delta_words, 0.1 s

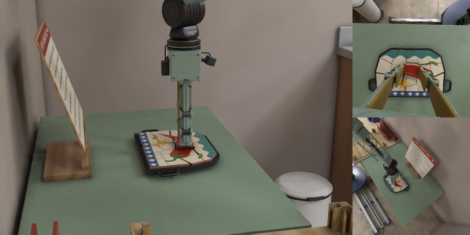R 18 479 1363, 0 100 0, 7 0 -100, 55. Base. Camera 539, 0 30 95, 100 1 0

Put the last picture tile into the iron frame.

R down 6 close 3 B500500500
